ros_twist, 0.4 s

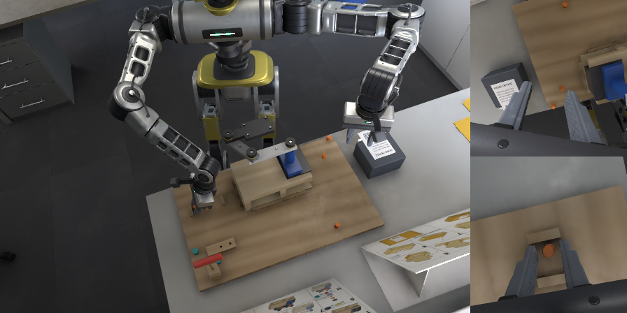R 494 -119 39, 12 -34 -93, -94 -33 0, 28. L 430 365 301, 1 0 -100, -17 -98 0, 42. Base. Camera 980 135 1109, -53 -10 -84, -3 99 -10

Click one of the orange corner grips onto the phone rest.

right_twist: {linear: {x: 0.000, y: 0.000, z: 0.000}, angular: {x: 0.00, y: 0.00, z: 0.00}}
right_gripper: {position: 0.000}
left_twist: {linear: {x: 0.000, y: 0.000, z: 0.000}, angular: {x: 0.00, y: 0.00, z: 0.00}}
left_gripper: {position: 0.042}
cmd_vel: {linear: {x: 0.000, y: 0.000}, angular: {z: 0.000}}
